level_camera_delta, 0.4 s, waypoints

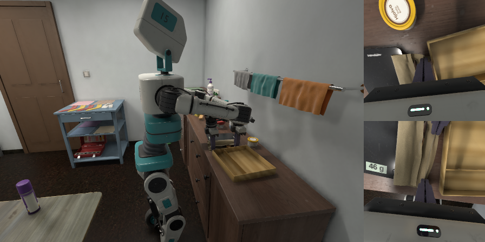R 197 573 1006, 10 99 2, 13 1 -99, 2. L 353 573 1016, 0 100 0, 12 0 -99, 2. Base. Camera 588, -1 35 94, 100 2 0

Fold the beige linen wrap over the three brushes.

R499482502499500500499 L500481501501499500502 B500500500
